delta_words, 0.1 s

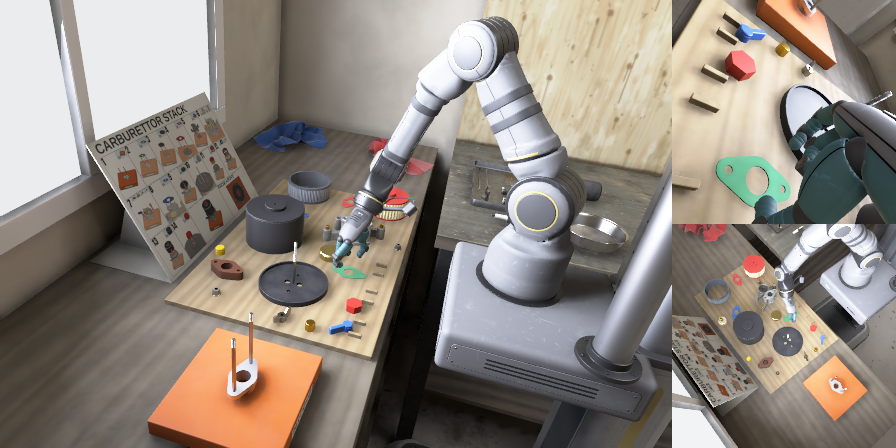R 81 573 849, 0 100 0, -69 0 -72, 31, tips 13 9 91, 13 69 91, 5 37 62. Base. Camera 1430, 4 49 87, 100 -9 0

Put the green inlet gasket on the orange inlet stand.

R down 7 open 1t500500500i501500500m500500500 B500500500
